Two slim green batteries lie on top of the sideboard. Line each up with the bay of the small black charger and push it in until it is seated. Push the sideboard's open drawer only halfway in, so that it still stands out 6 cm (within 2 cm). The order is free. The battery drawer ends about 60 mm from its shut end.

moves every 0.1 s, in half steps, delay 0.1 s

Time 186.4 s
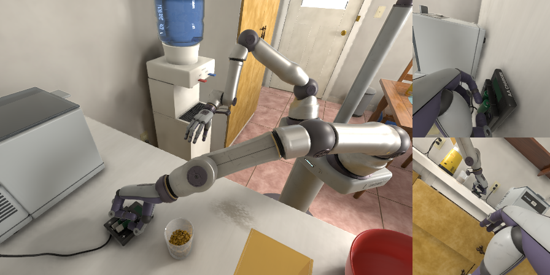C538 R495645432474585453459447426106t517488636i528615637m506616638r482616634 L451621312457572446587516454001t517469614i524434613m506467587r489472578

Li500496501
L496498495498498501500
L493488486495498504500t501501500i500498502
L489480481494498507500t501498500
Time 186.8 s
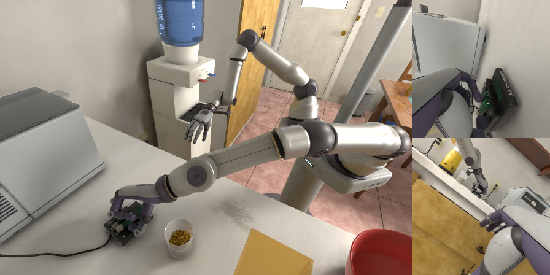C538 R494645432474585453459447426106t517488636i528615637m505616638r482616634 L450620311457571444587517454006t517471614i525430614m506467587r489472578

L490476480496496506500t500496499m500499505r500499504
L493482486498496505500i500500499m500498508r500499507
Li500501499m500497508r500498508
Lm500497506r500499506
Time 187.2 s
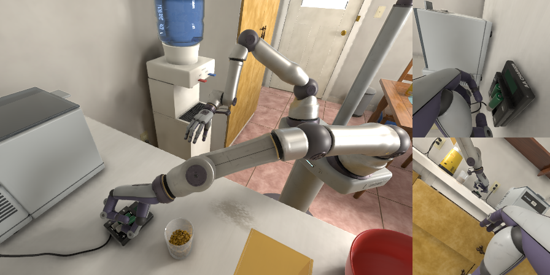C538 R494645432474585453459447426106t517488636i528615637m506616638r482616634 L449617307456568442588519456003t517467613i525431614m506466594r489471584

hold
Lm500499502r500499502
hold
Lm500500501
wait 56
Lt500498500i500502500
Lt500495500i500505500
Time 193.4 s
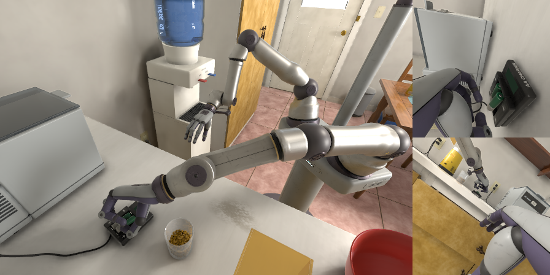C538 R494645432474585453459447426106t517488636i528615637m505616638r482616634 L449617307456568442588519456002t517467613i525432614m506464598r489469588

hold
Li500505500
Lt500498500i500505500
Li500505500
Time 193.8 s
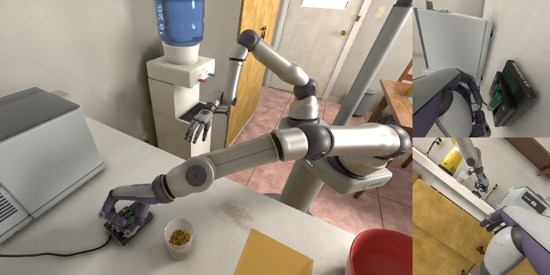C538 R494645432474585453459447426106t517488636i528615637m505616638r482616634 L449617307456568442588519456000t517462613i524438614m505464598r489469588

Lt500498500i500505500
Lt500497500i500505500
Lt500496500
Lt500496500
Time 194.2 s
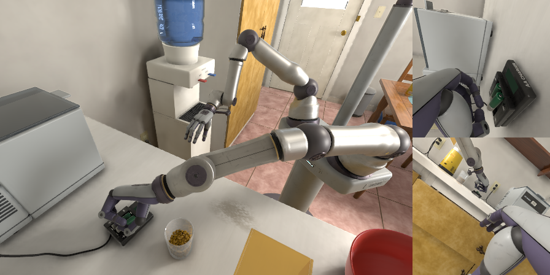C538 R494645432474585453459447426106t517488636i528615637m505616638r482616634 L449617307456568442588519456000t517459613i523444614m505464598r489469588

Lt500496500
L503502503502500499500
L505504507503500497500t500497500
L507504508503500497500t500497500
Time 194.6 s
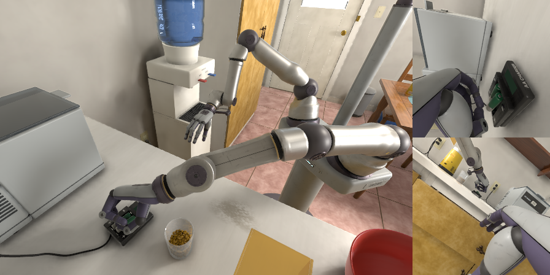C538 R494645432474585453459447426106t517488636i528615637m505616638r482616634 L449617308456569442588519456000t517456614i523444614m505464598r489469588

L507504508503500497500t500497499
L507504506503500497500t501500498i500502498m500501499r500501499
L505506509503502497500i500503498m500502495r500501495
L507506508r500502495
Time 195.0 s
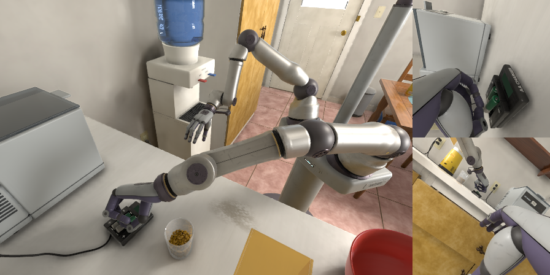C538 R494645432474585453459447426106t517488636i528615637m506616638r482616634 L451618310458571444588518456000t517456613i523444614m506465597r489470587

L507504508503500497500t500499499i500502499m500502495r500501495
L507504508503500497500m500501496r500501495
L505504509503500497500m500501496
L507504508m500500497
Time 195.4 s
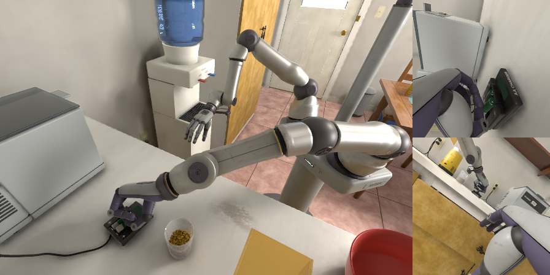C538 R494645432474585453459447426106t517488636i528615637m505616638r482616634 L452619311459573446588516456000t517457613i523445614m506466591r489471580

L507508506501502497500m500500498r500500499
L503512503r500500499
L501516502502500499500
L500520500
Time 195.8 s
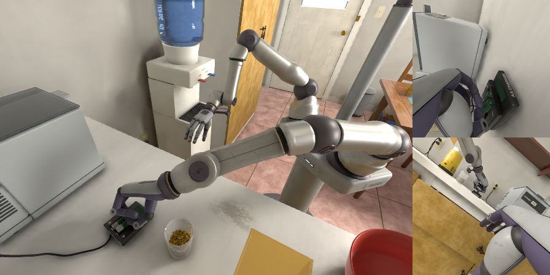C538 R495645432474585453459447426106t517488636i528615637m505616638r482616634 L453620312459574447588516455000t517457612i523446613m505466589r489471579

L500522500
L500522500499500498500
L499526498
L499528498501500497500i500499502
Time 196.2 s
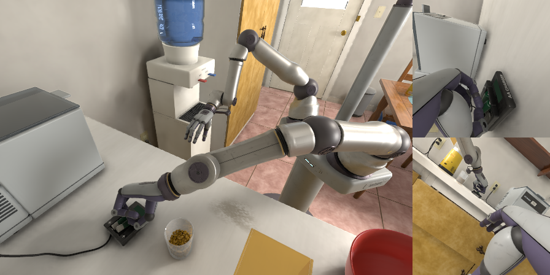C538 R495645432474585453459447426106t517488636i528615637m506616638r482616634 L453621313459574447588516455000t517457612i523446611m505466589r489471579

L501534497t500499500i500499502
L499498496497500499500
L499496496497498499500
hold
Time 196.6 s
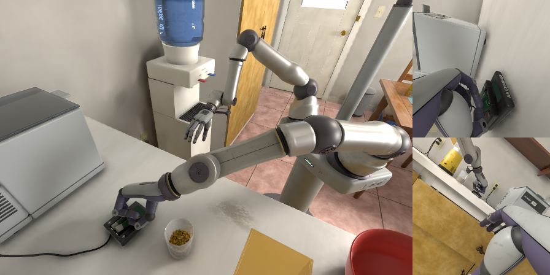C538 R494645432474585453459447426106t517488636i528615637m506616638r482616634 L453621313460575447588516456000t517457613i523445613m505466589r489471579

hold
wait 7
Lt501498499i500501500
L499498496
L495490491497500503500
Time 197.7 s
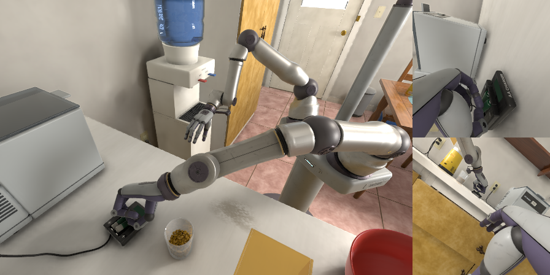C538 R494645432474585453459447426106t517488636i528615637m506616638r482616634 L453621312460575447588516456000t517457613i523445613m505466589r489471579

L488484485495500504500
L484488480491498505500
L483492478491498505500
L486496480491498505500
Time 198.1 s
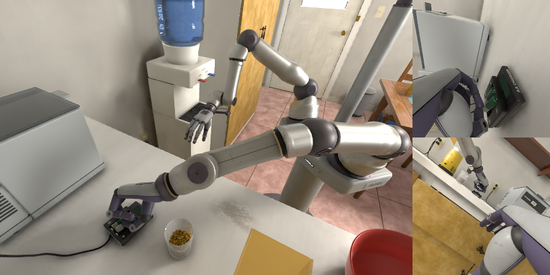C538 R494645432474585453459447426106t517488636i528615637m506616638r482616634 L450618309458570443588517456000t517457612i523445613m506466589r489471579

L488496485493500505500
hold
hold
hold
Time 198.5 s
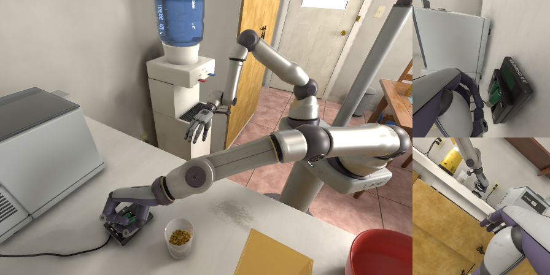C538 R494645432474585453459447426106t517488636i528615637m505616638r482616634 L449617306456567440588518456000t517457612i523445613m506466589r489471579

hold
L500500500500500500500
hold
hold
hold
hold
hold
hold
hold
hold
hold
Lt500499499
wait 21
L500502500
L501506502
L501510502
L501512502502502499500
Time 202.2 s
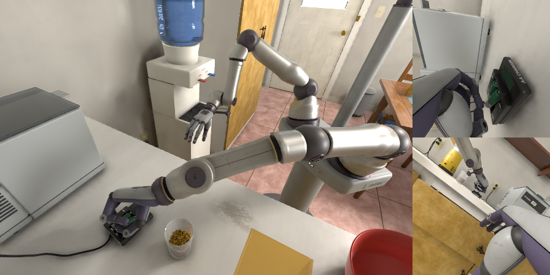C538 R494645432474585453459447426106t517488636i528615637m505616638r482616634 L449618306456567440588517455000t517457612i523445613m506466589r489471579

L503512501
L502512499
L503516501501500497500
L503520501
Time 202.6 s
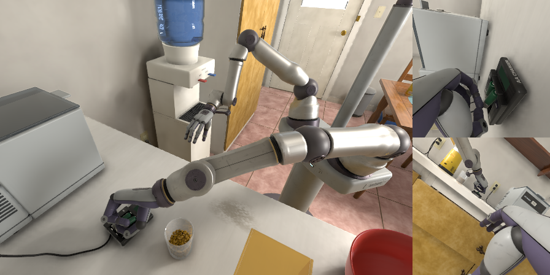C538 R495645432474585453459447426106t517488636i528615637m505616638r482616634 L449620307456568441587518455000t517457612i523446612m506466589r489471579

L501520502
L500522500499500498500
L500520500499500498500
L502524499
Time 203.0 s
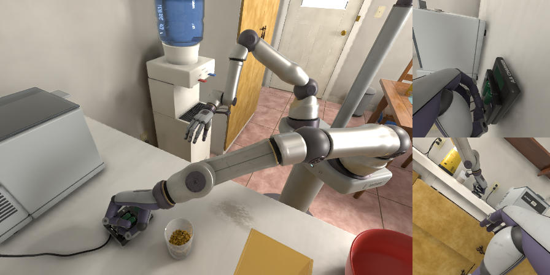C538 R495645432474585453459447426106t517488636i528615637m505616638r482616634 L449621307456568441587517455000t517457612i523446612m505466589r489471579

L502530499501500497500
L501534502
L501538502500500496500
L500542500t501499500i500499502
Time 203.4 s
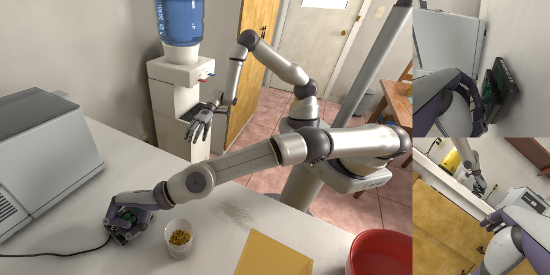C538 R495644432474585453459447426106t517488636i528615637m505616638r482616634 L449622307456569442587518455000t516457612i523447610m505466589r489471579

L500500500499500498500
hold
hold
hold
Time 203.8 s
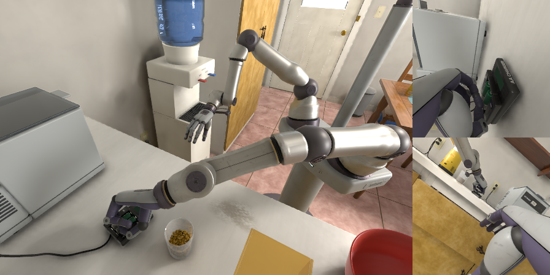C538 R494645432474585453459447426106t517488636i528615637m506616638r482616634 L450621307456569442587517455000t517457612i523446612m505466589r489471579

L497504499
hold
hold
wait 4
L506492511500502496500
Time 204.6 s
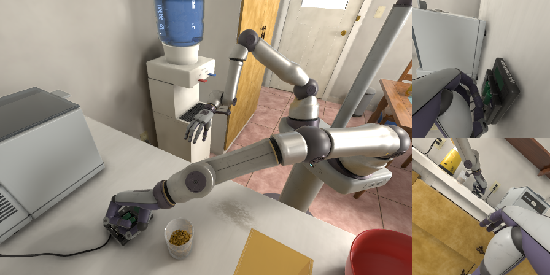C538 R495645432474585453459447426106t517488636i528615637m505616638r482616634 L449621307456569442587517455000t517457612i523446612m505466589r489471579

L513482523502504493500i500499501
L514478525502504495500
L511482519502502495500
L509490512501502497500i500501500
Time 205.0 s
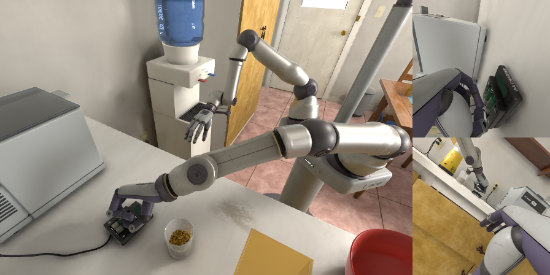C538 R494645432474585453459447426106t517488636i528615637m506616638r482616634 L452618311457571444587515453000t517457612i523445613m505466589r489471579

hold
hold
L500500500
hold
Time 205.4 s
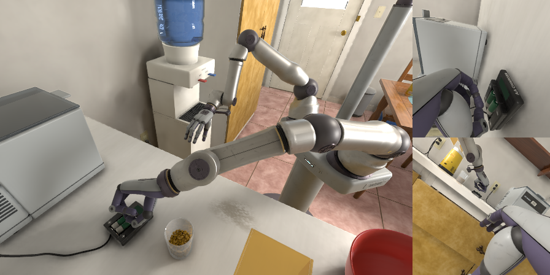C538 R494645432474585453459447426106t517488636i528615637m506616638r482616634 L452617312457571444587514452000t517457613i523445613m505466589r489471579

Li500501500
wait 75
L499502498
L499506496502498499500
L499510496
L497510497502498499500
L498510494
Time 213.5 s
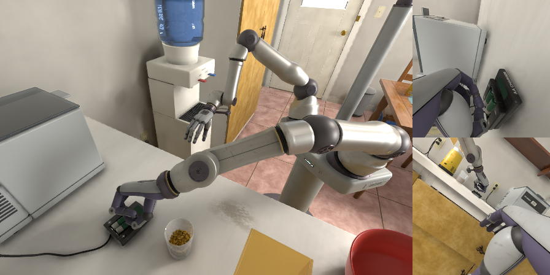C538 R494645432474585453459447426106t517488636i528615637m506616638r482616634 L452619312458572445587514453000t517457613i523445613m506466589r489471579

L498510494500498500500
L498510494
L497510497502498499500
L499510498
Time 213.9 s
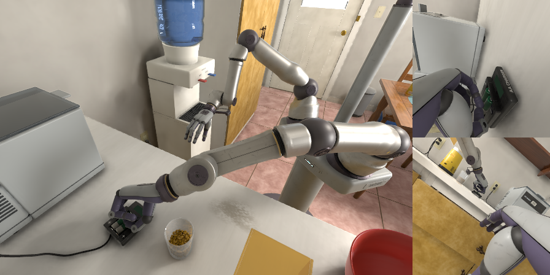C538 R494645432474585453459447426106t517488636i528615637m505616638r482616634 L452621311459572444588515454000t517457613i523445613m505466589r489471579

L500514500i500501500
L500518500
L500522500
L500526500
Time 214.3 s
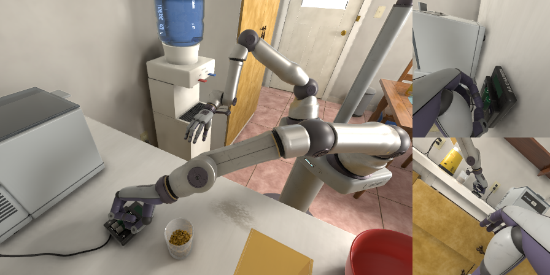C538 R495645432474585453459447426106t517488636i528615637m506616638r482616634 L452621310459572445588516455000t517457613i523446612m505466589r489471579

L502532499500500496500
L502536499
L500540500
L500544500i500499503
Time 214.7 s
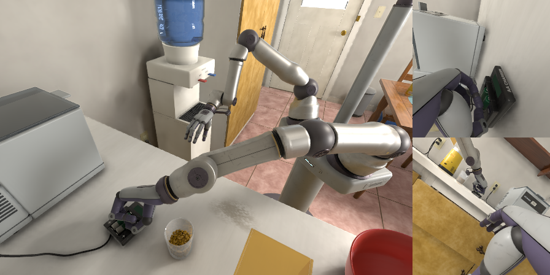C538 R495644432474585453459447426106t517488636i528615637m505616638r482616634 L452622310459573445588516455000t517458612i523447610m505466589r489471579

L500548500500502496500
L500500494497498499500i500498503
Lt500499500
hold
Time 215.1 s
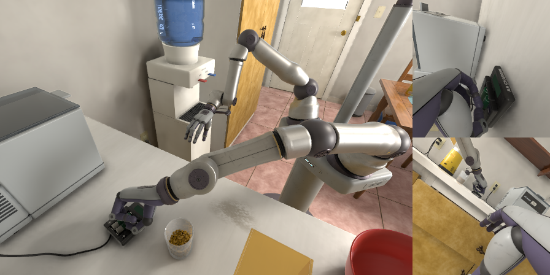C538 R494645432474585453459447426106t517488636i528615637m505616638r482616634 L452621310460573445588515456000t517457613i523445612m506466589r489471579

hold
hold
L499502498499500498500
L499502498
